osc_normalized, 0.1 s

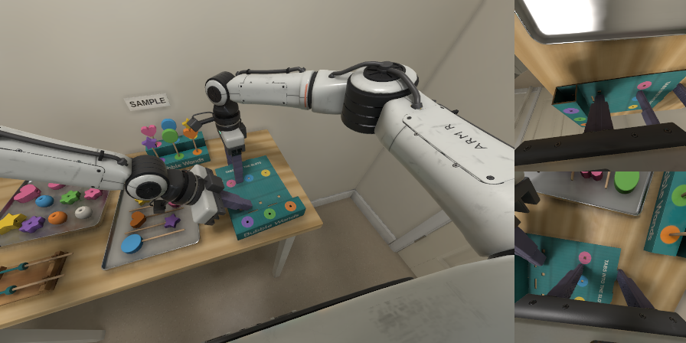R 548 -47 15, -5 -1 -100, 99 13 -5, 81. L 406 -54 19, 9 -65 -75, 99 14 1, 0. Base. Camera 145 -19 445, 65 -17 -74, -25 -97 0

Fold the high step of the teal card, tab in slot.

[-0.011, -0.003, 0.009, 0.000, 0.000, 0.000, -0.26, 0.000, 0.000, 0.000, 0.000, 0.000, 0.000, 1.00, 0.000, 0.000, 0.000]
